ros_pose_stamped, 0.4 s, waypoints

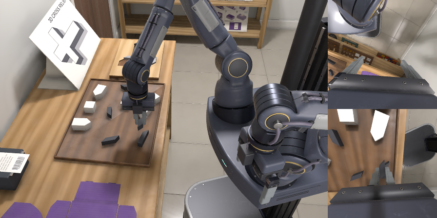R 413 -177 82, 0 0 -100, -95 32 0, 16. L 230 279 296, 0 0 -100, 0 100 0, 110. Base. Camera 534 646 930, -18 -70 -69, -97 26 -1
right_pose: {position: {x: 0.4129, y: -0.1766, z: 0.0821}, orientation: {x: 0.584, y: -0.812, z: -0.003, w: 0.000}}
right_gripper: {position: 0.0162}
left_pose: {position: {x: 0.2302, y: 0.2794, z: 0.2959}, orientation: {x: 0.000, y: -1.000, z: 0.000, w: 0.001}}
left_gripper: {position: 0.1100}
base: {forward: 0.0000, left: 0.0000, turn_left: 0.000}

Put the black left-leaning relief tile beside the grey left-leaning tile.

right_pose: {position: {x: 0.3699, y: -0.3146, z: 0.0823}, orientation: {x: 0.581, y: -0.814, z: 0.000, w: 0.002}}
right_gripper: {position: 0.0092}
left_pose: {position: {x: 0.2303, y: 0.2794, z: 0.2960}, orientation: {x: 0.000, y: -1.000, z: -0.001, w: 0.001}}
base: {forward: 0.0001, left: -0.0003, turn_left: 0.000}
